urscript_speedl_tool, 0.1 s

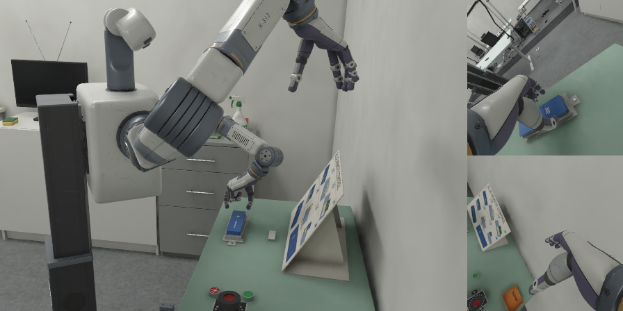R 176 146 926, 0 100 0, 91 0 41, 96, tips 15 -12 123, 21 106 124, 4 106 125, -13 107 122, -28 104 102. L 34 664 1472, 0 100 0, 99 0 -15, 38, tips 19 -12 124, 14 -86 125, 6 -44 71, -10 -40 62, -21 -39 56. Base. Camera 733, 1 31 95, 100 -3 0

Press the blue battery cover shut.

speedl(in_tool([0.000, 0.000, 0.000, 0.00, 0.00, 0.00]), a=5) # right
rq_move(0) # right
set_thumb([0.000, 0.000, 0.000]) # right
set_index([0.000, 0.000, 0.000]) # right
set_middle([0.000, 0.000, 0.000]) # right
set_ring([0.000, 0.000, 0.000]) # right
set_little([0.000, 0.000, 0.000]) # right
speedl(in_tool([0.038, -0.063, -0.223, 0.00, 0.00, 0.00]), a=5) # left
rq_move(71) # left
set_thumb([-0.002, 0.012, -0.004]) # left
set_index([0.011, -0.016, -0.004]) # left
set_middle([0.000, 0.000, 0.000]) # left
set_ring([0.000, 0.000, 0.000]) # left
set_little([-0.003, -0.001, 0.015]) # left
set_base([0.000, 0.000, 0.00])
